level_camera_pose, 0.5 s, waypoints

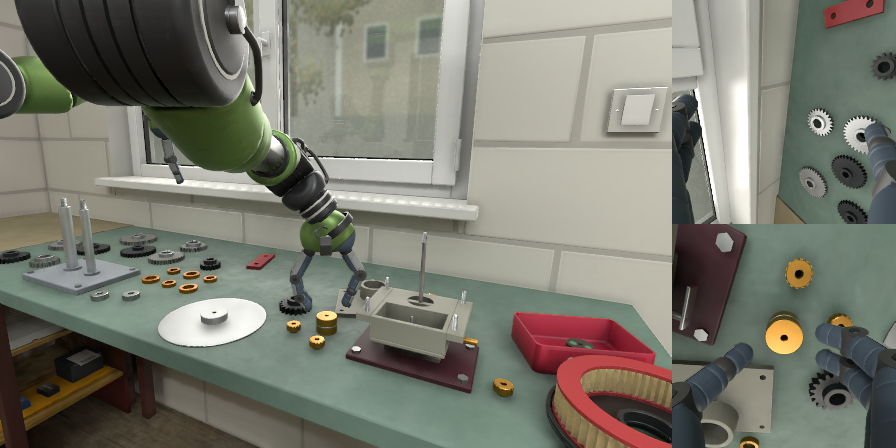R -11 254 582, 0 100 0, -100 0 -8, 49, tips 0 -34 145, 12 33 147, -12 33 147. L -348 27 915, 28 72 63, -32 69 -65, 126, tips 0 75 145, 12 -74 147, -12 -74 147. Base. Camera 315, 0 21 98, 100 -2 0
R497564395500600500400500492049t500500500i500500500m500500500 L413507479528572563468569435126t500500500i500500500m500500500 B500500500

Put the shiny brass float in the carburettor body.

R497570396500600500400500492050
